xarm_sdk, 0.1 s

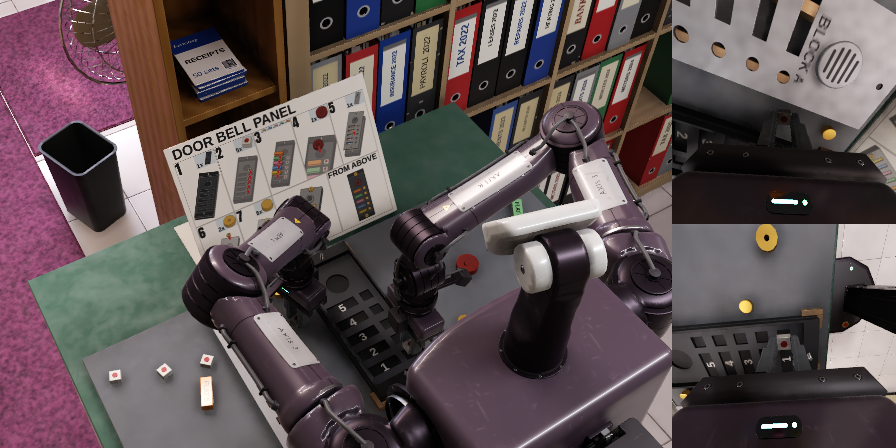R 363 -77 68, 0 0 -100, -100 4 0, 19. L 538 54 33, 0 0 -100, 97 26 0, 19. Base. Camera -305 503 1441, 54 -34 -77, -54 -84 0
right.set_servo_cartesian([362.8, -77.0, 68.1, -179.8, 0.0, -92.1])
right.set_gripper_position(145)
left.set_servo_cartesian([538.3, 53.9, 33.3, -179.9, 0.0, 105.0])
left.set_gripper_position(145)
base.move(0.0, 0.0, 0.0)

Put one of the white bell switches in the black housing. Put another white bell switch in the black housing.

right.set_servo_cartesian([363.1, -76.6, 57.4, -179.8, 0.0, -92.1])
right.set_gripper_position(0)
left.set_servo_cartesian([538.2, 53.8, 33.4, -179.9, 0.0, 105.0])
left.set_gripper_position(1)
